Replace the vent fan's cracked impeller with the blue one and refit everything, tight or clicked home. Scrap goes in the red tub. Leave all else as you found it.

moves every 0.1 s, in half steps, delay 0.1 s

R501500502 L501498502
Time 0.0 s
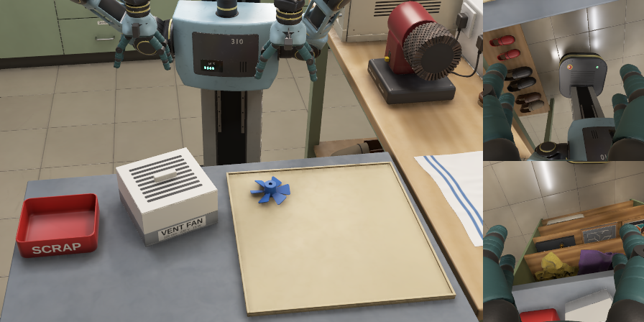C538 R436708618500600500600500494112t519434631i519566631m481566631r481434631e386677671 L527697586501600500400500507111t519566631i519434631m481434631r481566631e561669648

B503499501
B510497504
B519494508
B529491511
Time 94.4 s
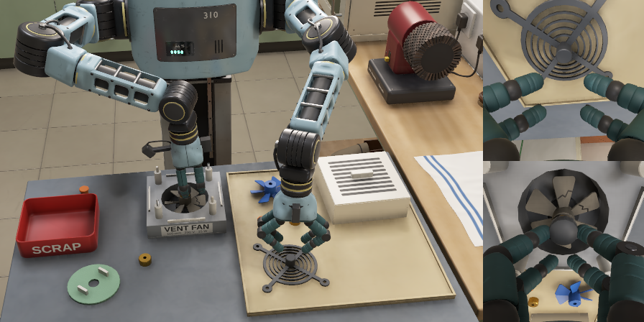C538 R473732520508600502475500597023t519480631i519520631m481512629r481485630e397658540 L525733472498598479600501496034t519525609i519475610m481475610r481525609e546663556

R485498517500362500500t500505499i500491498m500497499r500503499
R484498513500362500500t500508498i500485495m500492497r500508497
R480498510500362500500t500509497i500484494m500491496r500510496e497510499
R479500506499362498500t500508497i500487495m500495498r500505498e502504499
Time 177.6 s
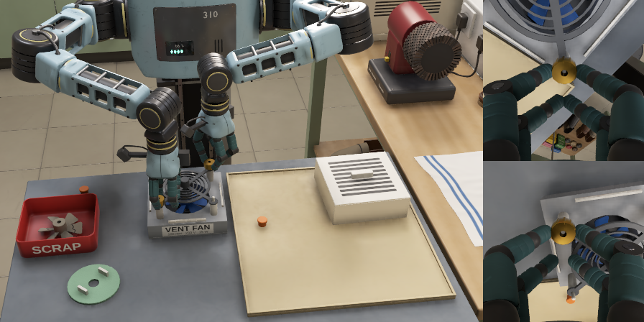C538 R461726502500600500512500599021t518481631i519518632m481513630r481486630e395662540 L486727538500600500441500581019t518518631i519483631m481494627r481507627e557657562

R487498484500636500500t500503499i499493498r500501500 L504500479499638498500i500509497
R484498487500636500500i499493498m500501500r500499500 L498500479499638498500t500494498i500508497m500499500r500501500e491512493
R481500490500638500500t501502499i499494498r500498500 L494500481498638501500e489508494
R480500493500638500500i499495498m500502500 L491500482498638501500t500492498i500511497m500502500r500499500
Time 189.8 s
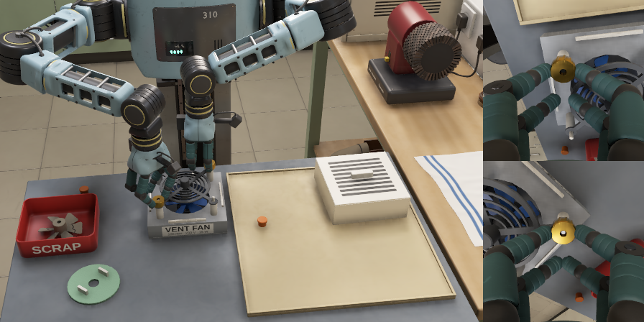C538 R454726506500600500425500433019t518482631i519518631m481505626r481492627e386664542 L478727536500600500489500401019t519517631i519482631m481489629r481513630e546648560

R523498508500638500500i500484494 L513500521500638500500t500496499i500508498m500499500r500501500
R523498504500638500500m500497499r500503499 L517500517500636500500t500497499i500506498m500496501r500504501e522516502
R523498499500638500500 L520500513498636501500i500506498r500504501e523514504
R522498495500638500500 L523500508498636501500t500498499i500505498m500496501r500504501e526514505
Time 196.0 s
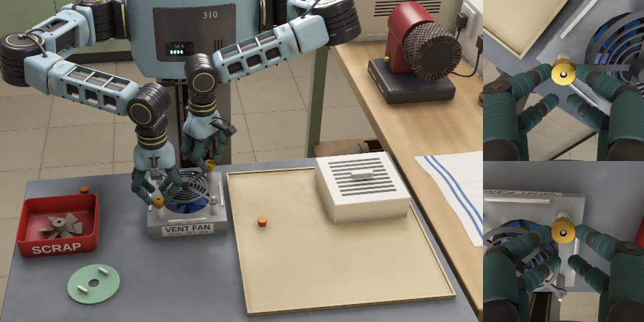C538 R456727507500600500400500494021t518481631i519519631m481514629r481489629e388665541 L479727538500600500428500431019t518518631i519482631m481488629r481511629e549650560

R522498495500638500500t501510497i500484494m500491497r500509496 L522498513500638500500t500490497i500514495m500505498
R520498492500638500500t501513495i500480492m500486494r500513494 L525500507500640500500t500492497i500510497m500499500r500501500e526516505
R516498487500636500500t500511496i500483493m500492496r500508496 L525500503500640500500t500494498i500506498m500496501r500504501e524514506
R513498484500636500500t500507498i500487496m500500499r500499500 L525500497498638501500t500495499i500504499m500495502r500505502e521516504
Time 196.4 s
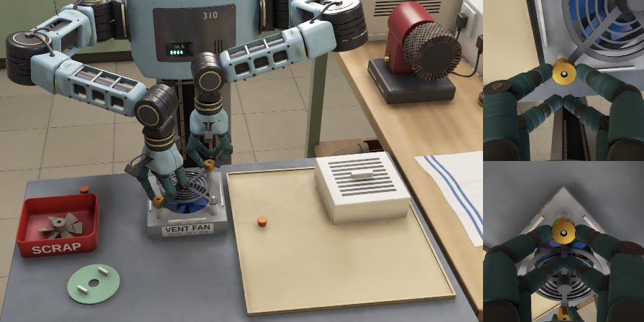C538 R460727506500600500429500570019t519483631i519518631m481507627r481495627e391664540 L483727539500600500400500508019t519518631i519483631m481492627r481507627e554654561

R508498482498636501500t500505499i500490497m500504502r500497502 L523500493498638501500t500496499i500503499m500494502r500506502e519518503
R505498485498612501500t500504499i500492498m500505502r500495502 L520500490500638500500t500495499r500504502
R503498492498568501500t500503499i500493498m500505502r500495502 L517500484499638498500m500498501r500502501
Rt500503499i500495498m500505502r500495502 L511498480499638498500t499493497i500506498m500501499r500499499
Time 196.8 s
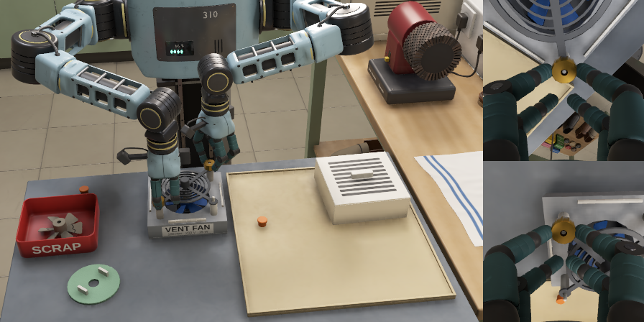C538 R461727503500600500495500600020t518482631i519519631m481511628r481491628e394663540 L486727538500600500440500580020t519519632i519482631m481486629r481512630e557657562

R501498502500508500500t500502499m500504501r500496501 L509498479498638501500t499493498i500507498m500503499r500497499
Rt501504499i500492498m500501500r500499500 L504500479498640501500m500502499r500498499e499514496
Rt501507497i500489496m500495498r500504498 L500500478498640501500t500491497i500511496m500505498r500495498e491508495
Rt501510496i500484494m500490496r500510496 L492498480498640501500t500490496i500512496m500505498r500495498
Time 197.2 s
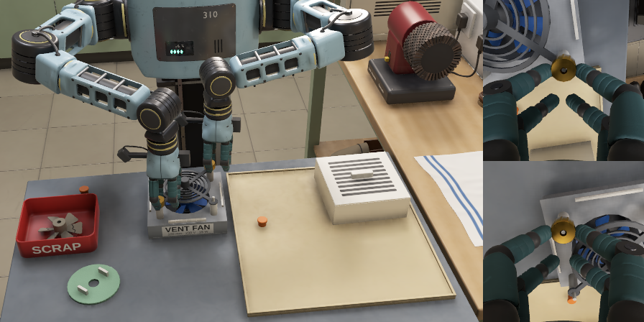C538 R461726503500600500502500600021t518481631i519519631m481514629r481488629e395662540 L488727534500600500520500598020t519518631i519482631m481488629r481510629e558660561

Rt500512496i500482493m500489496r500511496 L483498485500640500500t500493497i500510496m500502499r500498499
Rt500512496i500480492m500491496r500509496 L488498492499588498500t500497499i500505498m500499500r500501500
Rt500511496i500482493m500495498r500505498 L501498502500500500500t499500500i500501500m500498501r500502501
Rt500509497i500485494m500498499r500502499 L508498514500418500500t500502500i500498500m500496501r500504501
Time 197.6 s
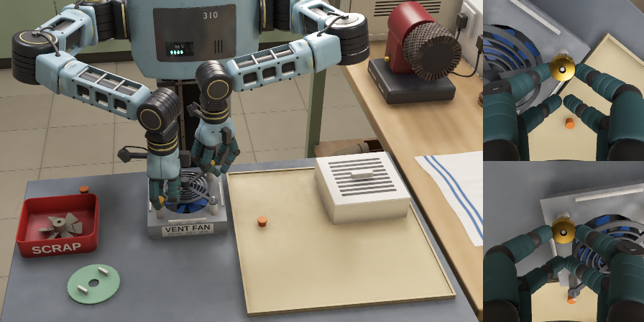C538 R461727503500600500502500600019t518483631i519518631m481507627r481495627e395663540 L486727531500600500577500563020t519517631i519481631m481490627r481508628e556661560

Rt500507498i500487495m500500501r500499500 L508498520500376500500t500504500i500496500m500494501r500506501
Ri500488496m500501501 L507500523500362500500t500507500i500492500m500490502r500512502e509484507
R501498502t500506498i500489497m500502501r500498501 L505500524500362500500i500495500m500490502r500512502
Rt500505498i500491497m500503500r500498501 L501500523500360500500m500491502r500510502
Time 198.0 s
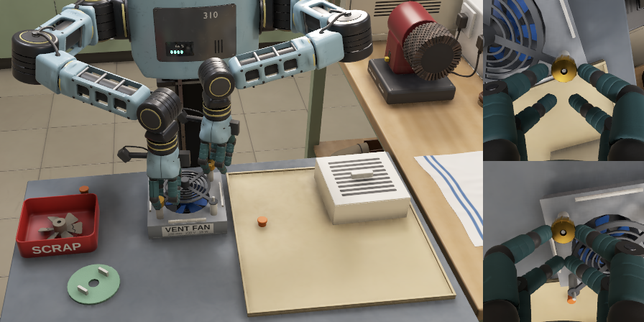C538 R461727503500600500502500600020t518482631i519518631m481508628r481493627e395663540 L487727534500600500517500598031t519523631i519476631m481483629r481516629e558660561

Rt500505499m500504501r500497502 L494498524500362500500r500507501
Rt500504499i500492497r500497501 L492498523500360500500m500496501r500504501
Rt500506498i500489496m500499500r500500499 L487498520500360500500e488484498
Rr500501499 L485498517500360500500e484482498
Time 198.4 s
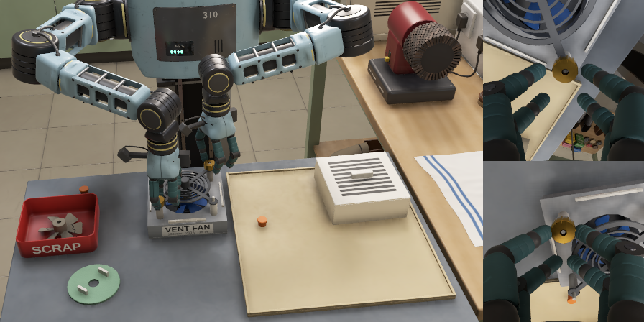C538 R461727503500600500502500600021t518482631i519518631m481512629r481491629e395663540 L486727538500600500438500578035t519526631i519474631m481476631r481524631e558658562

Rt500507498r500502499 L481500512501362502500r500501500e479482496
Rt500508497i500487495m500497498r500503499 L480500508501362502500m500499500e479484496
L478500505501362502500e476484494
Rm500498499 L478498500500360500500
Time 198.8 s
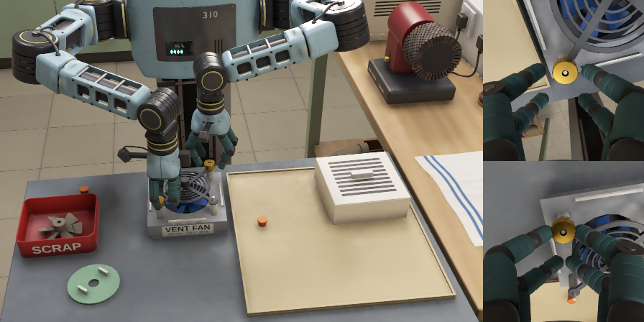C538 R461727503500600500502500600020t518482631i519518631m481509628r481493627e395663539 L483727540500600500400500506035t519526631i519474631m481475631r481525631e555654561

L480498493500360500500
Ri500486495m500498500r500502500 L481498490502360499500
L486498486500362500500
L488498486500362500500e476482499
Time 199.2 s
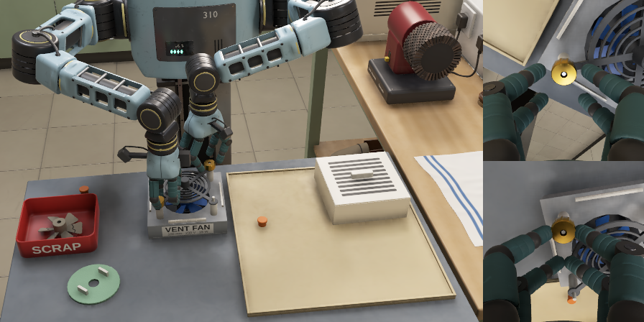C538 R461727503500600500502500600020t518482631i519518631m481508627r481494627e395662539 L479727538500600500430500429035t519526631i519474631m481475631r481525631e550652560

Ri499487496m500499500r500500499 L493500481500362500500e479478502
Rt501506498i499488496m500501500r500499500 L497500482501362502500t500495500i500505500m500505500r500495500
Ri499489496m500502500r500498500 L503498480500362500500
Rt500505499i499490497m500502501r500498501 L504498483500386500500t500495500i500505500r500495500
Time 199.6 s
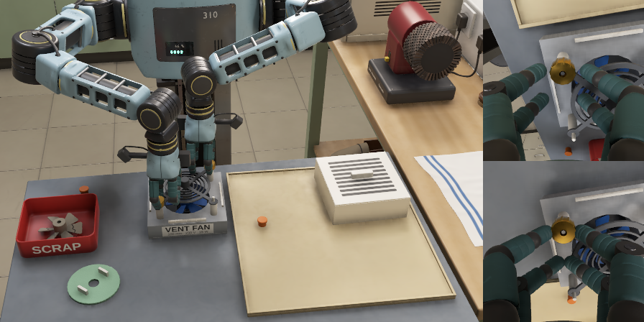C538 R461727503500600500502500600020t518482631i519518631m481509628r481493627e395663539 L478727535500600500506500400031t519523631i519476631m481477631r481523631e546648560

Rt500506498i499488496m500501500r500500501 L503498492500430500500t500495500i500505500m500505500r500495500
Rt500508498i499486495m500497499r500503499 Lt500499500i500503500m500502500r500498500
Rm500497499r500503499 Lt500495498i500509497m500508497r500492497
Rt500507498i499487496m500499500r500501499 Lt500491497i500515495m500514495r500486495
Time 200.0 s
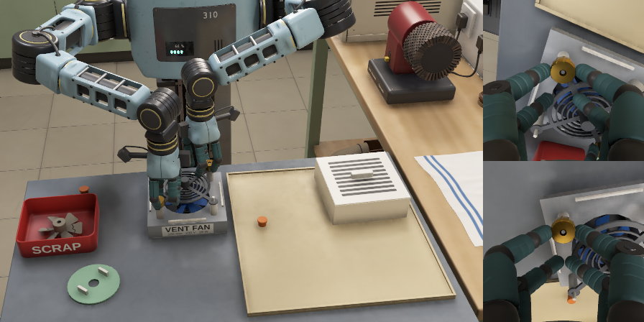C538 R461727503500600500502500600020t518482631i519518631m481509628r481493628e395663540 L478727533500600500546500411023t519519631i519480631m481481631r481519631e545646561

Rt500506498i499489496m500502500r500498500 Lt500488495i500519492m500517493r500483493
Rt500503499i499493498m500505502r500495502 L500498504500526500500t500489496m500512495r500488495
Ri499494498m500506502r500494502 L498498512500570500500t500488496i500520492m500508497r500492497
Ri499493498m500503501r500497501 L499498518498608501500
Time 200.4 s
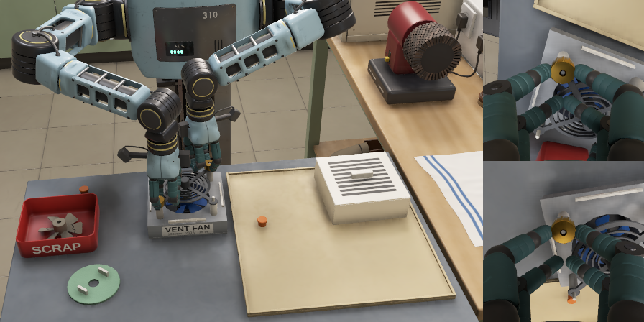C538 R461727503500600500502500600021t518482631i519519631m481511628r481491628e395663540 L478727533500600500539500408019t519517630i519482631m481494626r481506626e545647561

Rt500506498i499489496m500498499r500502499 L501498523498628501500
Rt500509497i499485494m500493497r500507497 L505500524497636499500
Rt500511496i499482493m500491496r500509496 L509500522499638498500t499490497i500518493m500504498r500496498
L511500522500638500500t499491497i500516494m500503499r500497499e518514501
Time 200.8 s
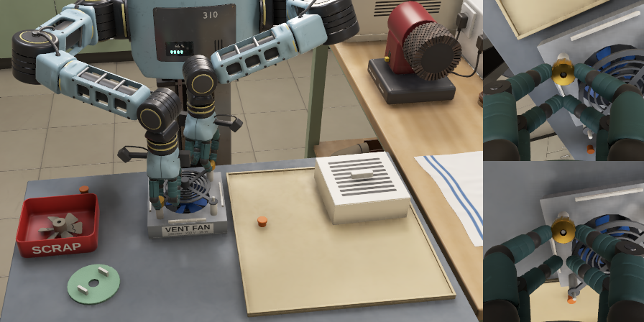C538 R461727503500600500502500600020t518482631i519518631m481509627r481493627e395663540 L479727536500600500464500407017t519516630i519483630m481494627r481506627e548650560

Rt500509497i499484494m500497499r500503499 L510498520500636500500t499493498i500512496m500501500r500499500
Ri499485495m500499500r500501500 L514498518500636500500t499496499i500508498m500498501r500502501
Rt501507498i499486495 L517498515500636500500t499498500i500501500m500496502r500504502
Ri499486495m500500501r500501500 L520500511500638500500t499497500i500501501
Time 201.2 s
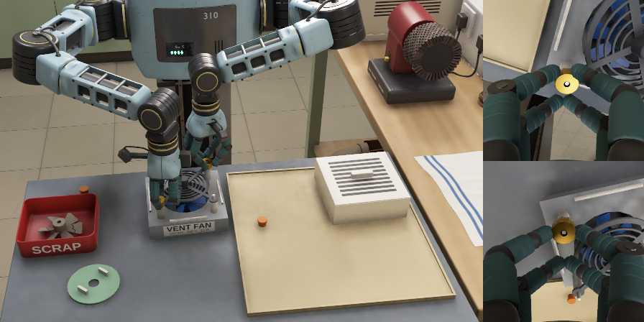C538 R462727503500600500502500600020t518483630i519519631m481508627r481494627e395663540 L481727538500600499407500463009t519515630i519490629m481492628r481507628e552652560

Rt501505499i499487496m500501501r500499501 L521500509500638500500t499502500i500493502m500491503r500509503
Rt500504499i499488496m500502501r500498501 L522500506499638498500t499501500i500493502e521514504
Rt500502500i499489497m500503501r500496501 L521500504501636497500e517512504
Rt501500500i499490497m500505501r500495501 L519500503501612497500e514512503
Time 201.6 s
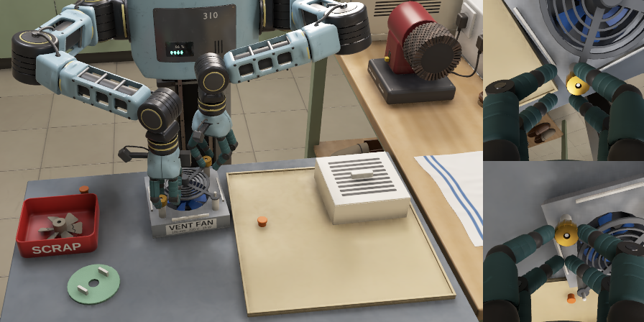C538 R462727503500600500502500600019t518485630i519521632m481509628r481493628e395662540 L484727538500600499410500544016t520518631i519485630m481485630r481515630e556656561

Rt500497501i500497500m500507503r500491503 L512502504502568499500e507508501
Ri500498500 Lt498502501e504504500
hold
Ri500496499 L507502508500502500500t497504501
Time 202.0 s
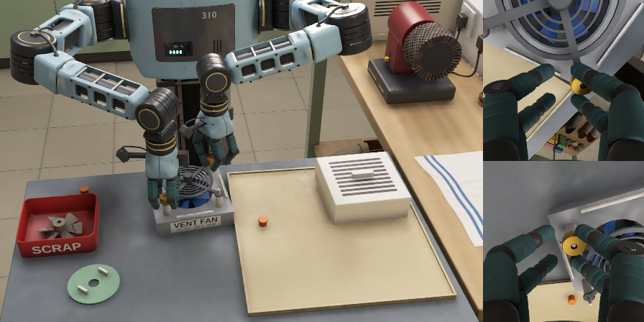C538 R461726503500600500503500600021t519483631i519520632m481516631r481485631e395662540 L485727537500600500434500575015t520515630i519483631m481483631r481517631e557657562

Ri500495499 Lt497504501
Ri500493498
Ri500492498 Lt498505502
Ri500491498
Rt500495500i500495498m500506500r500494500 L505502507t498506502
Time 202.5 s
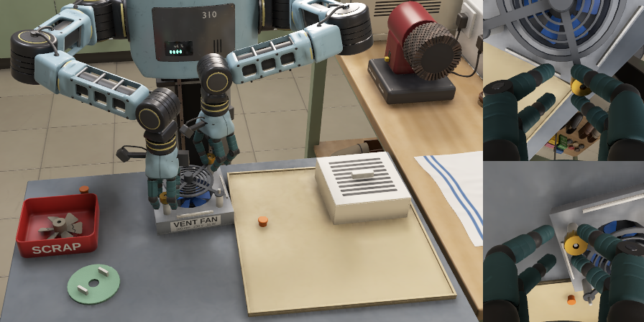C538 R461726503500600500502500600022t518483631i519522632m481516631r481484631e395662540 L486727537499600499434500575015t518515631i519483631m481483631r481517631e558657562

R503496503t500491500i500499498m500509500r500491500 L505500502
R500494506i500500498 L506498498
R501482508t500496500i500500498 L507486495t499506501
R501470508i500500498 L506474498t499509500i500495500m500495500r500504500
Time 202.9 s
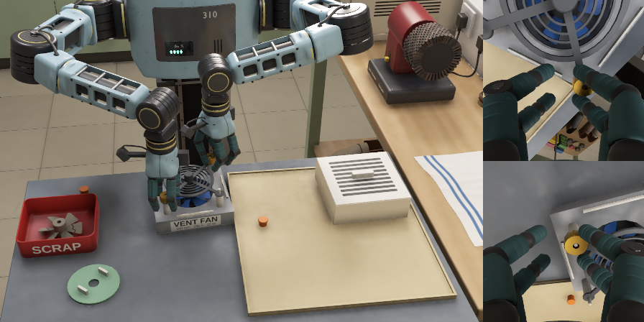C538 R461726503500600500502500600032t518475631i519523631m481524631r481476631e394662540 L486726537500600500434500575019t518518632i519483631m481483631r481518631e558657562

R503468507 L502468506t500512499i500491500m500491500r500510500
R506474509i500502500 L500472517t500511499r500508500
R511484511i500502501 L498480527t501504500
R517490510 L495488535t501497500r500501500
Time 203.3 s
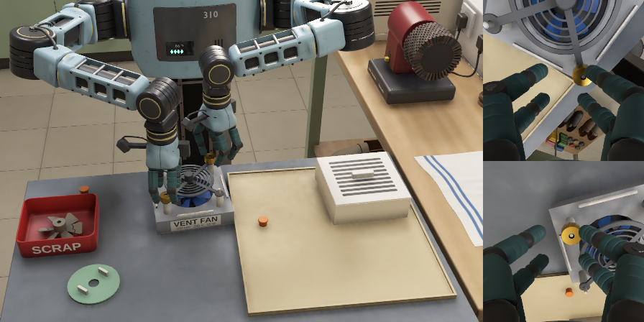C538 R461721504500600500502500600033t518475631i519524630m481525631r481475631e394660540 L487722538500600500434500575039t517531631i519476631m481475631r481525631e558655562

R520494511i500502501 L493496537t501495500
R520496511i500501501 L496498534
L499498524
R507498506 L499498513t500499500
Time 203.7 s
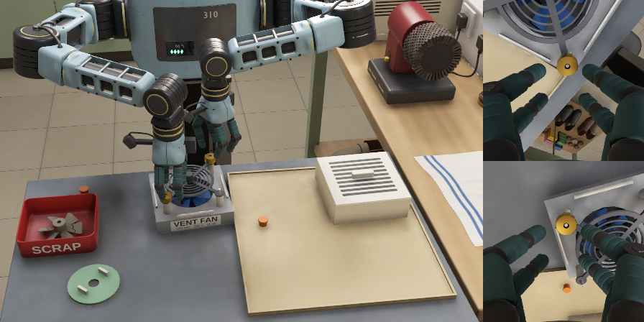C538 R465720506500600500502500600035t518475631i519526631m481525631r481475631e396660540 L486721544500600500434500575036t518527631i519474631m481474631r481526631e559654563

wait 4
L501500502
hold
L498500501
L498500501
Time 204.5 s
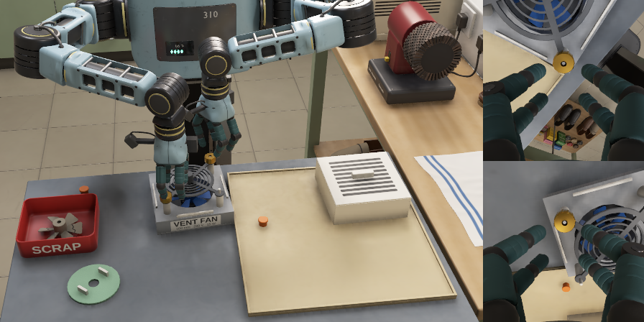C538 R465720506500600500502500600035t518475631i519526631m481525631r481475631e396660540 L486721544500600500434500575035t518526631i519474631m481474631r481526631e559654563

hold
hold
R500508504 L501510504
R500518504 L504518505
R500524504 L503524503
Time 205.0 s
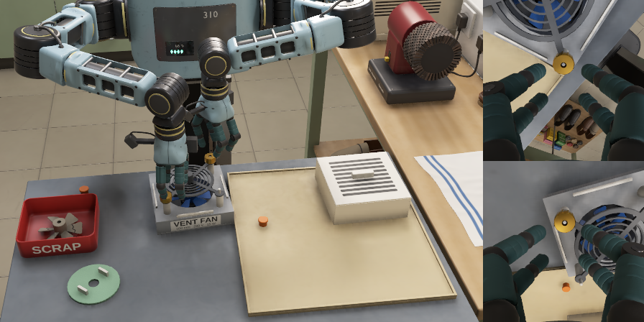C538 R465720506500600500502500600035t518475631i519526631m481525631r481475631e396660540 L485721544500600500434500575035t518526631i519474631m481474631r481526631e559654563

R500526504 L501526502
R500522504 L499522503
R499518503t500505500i500495500m500495500r500505500 L499516503t500495500i500505500m500504500r500495500
L501508502
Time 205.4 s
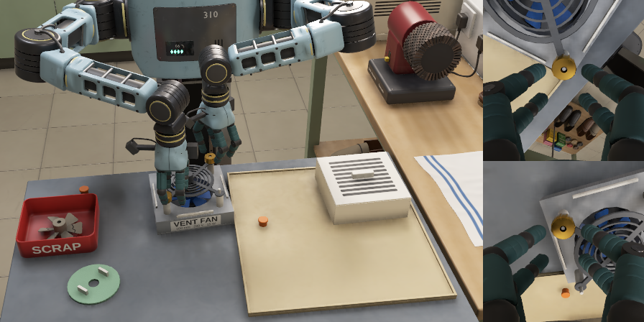C538 R465725507500600500502500600035t518475631i519526631m481525631r481475631e396662539 L486726544500600500434500575035t518526631i519474631m481474631r481526631e559656562

Rt500505500i500495500m500495500r500505500 L501504502500502500500t500495500m500504500r500495500
Rt500505500i500495500m500495500r500505500 Lt500495500i500505500m500504500r500495500
Rt500503499i500495499m500495499r500504499 Lm500504500r500496500
Rt500506498i500490497m500490497r500510497 Lt500499500m500504500
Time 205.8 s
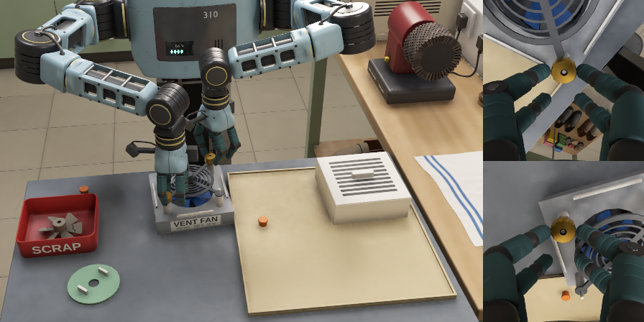C538 R465726507500600500502500600024t518480631i519520631m481520631r481480631e396662539 L486727544500600500435500576024t518520631i519479631m481479631r481520631e559656562

Rt500510496i500484494m500485494r500515494 Lt500495498i500506498m500505498r500494498
Rt500510496i500483493m500487494 Lt500490496i500513495m500511496r500487495
Rt500512496i500482493m500490496r500510496 Lt500486494i500519492m500516493r500482492
Ri500482493 Lt500487495m500513495r500487494
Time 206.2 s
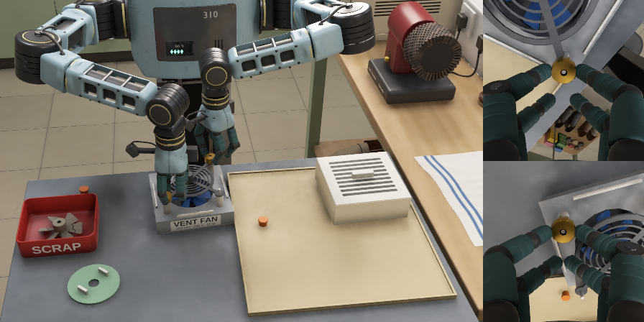C538 R465726507500600500502500600020t518482630i519518631m481507627r481493627e396662539 L486727544500600500435500576020t518518631i519482631m481485629r481513629e559656562

Lt500487496i500519493m500509497r500492497
Rt500513496i500480492m500493497r500507497 Lm500506498
Rt500511496i500482493m500495498r500505498 Lt500488496i500517494m500504499r500496499
Rt500509497i500485494m500498499r500502499 Lt500490497i500514495m500501500r500499500
Rt500508498i500487496m500500501r500500501 Lt500492497i500511496m500499500r500501500
Rt500507498i500489497m500501501r500498501 Lt500493498i500510497m500498501r500502501
R501498502500508500500t500506498i500490497m500502501r500498501 L501498502500506500500t500494498i500508497m500497501r500503501
R499498496500544500500i500491497m500502501r500498501 L505498496500542500500m500497501r500503501
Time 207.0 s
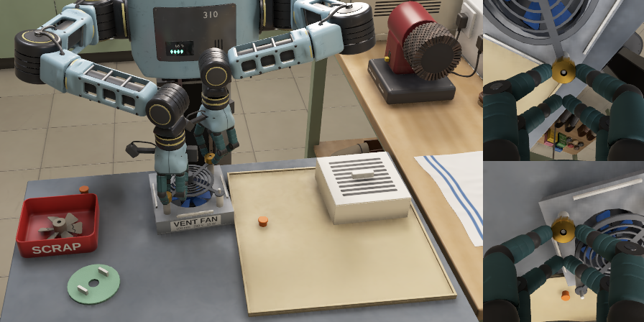C538 R465726506500600500502500600020t518482631i519519631m481507628r481492628e396662539 L486727544500600500435500576020t519518631i519482631m481491628r481506627e559656562

R496498489500584500500t501505499m500503501r500498501 L507498491500584500500i500507498m500497501r500503501
R494498485500614500500r500498501 L507498484498614501500t500494499e504510500
R490498485500624500500i500492498e504490500 L506500483498626501500r500502501e502508499
R488498487500628500500r500498500e501488502 L503500481498628501500
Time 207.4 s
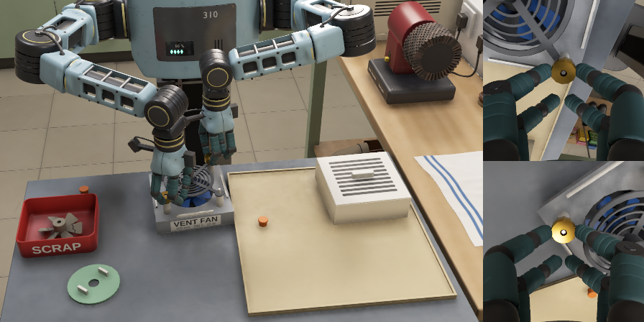C538 R464726505500600500541500591020t519482631i519518631m481510629r481490629e396662539 L486727543500600500469500595020t519518631i519481631m481488629r481509628e559658562

R485500489500628500500i500494498m500502500 L499500481500628500500t499495498m500499500
R482500492500628500500t500503499i500495499m500503501r500497501 L493500483500628500500i500506499m500498501r500502501
R481500497500620500500 L491500484497620499500t499496499i501505499m500497501r500503501
R487498501500584500500 L492498490498584501500t500495498i501506498m500499500r500501500
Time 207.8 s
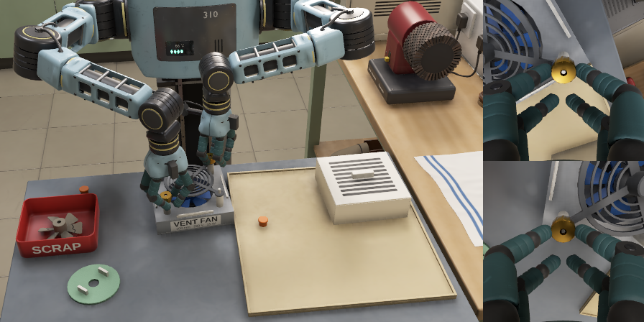C538 R462726502500600500593500536022t519481631i519519631m481511629r481488629e396660540 L486727539500600501545499589020t519518631i519482631m481487629r481511629e559660561

R493498503500544500500t500504499i500495498
L498498501500514500500
Li501506498
Li501506498
